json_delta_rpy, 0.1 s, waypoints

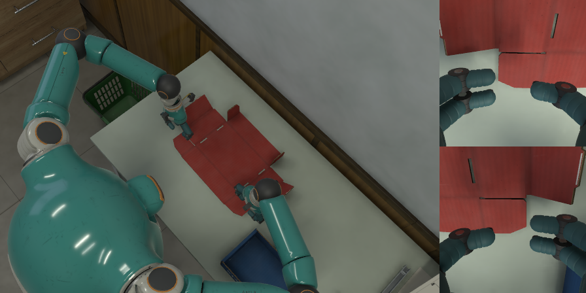R 404 -167 56, 0 18 -98, 1 -98 -18, 33, tips 0 -26 130, 12 24 131, -12 24 131. L 402 168 54, 1 -17 -98, 2 -98 17, 33, tips 0 26 130, 12 -24 131, -12 -24 131. Base. Camera 27 -365 1401, 30 27 -91, 76 -65 5

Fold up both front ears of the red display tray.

{"right": {"position": {"x": -8.0, "y": -6.3, "z": -56.0}, "rotation": {"roll": -0.4, "pitch": 0.4, "yaw": 0.1}, "thumb": {"thumb_x": 0.0, "thumb_y": -0.3, "thumb_z": 0.1}, "index": {"index_x": 0.0, "index_y": 0.1, "index_z": -0.1}, "middle": {"middle_x": 0.0, "middle_y": 0.6, "middle_z": -0.1}}, "left": {"position": {"x": -10.4, "y": 6.3, "z": -58.0}, "rotation": {"roll": 0.1, "pitch": 0.3, "yaw": -0.1}, "thumb": {"thumb_x": 0.0, "thumb_y": 0.1, "thumb_z": 0.1}, "index": {"index_x": 0.0, "index_y": 0.2, "index_z": 0.3}, "middle": {"middle_x": 0.0, "middle_y": -0.4, "middle_z": -0.1}}}
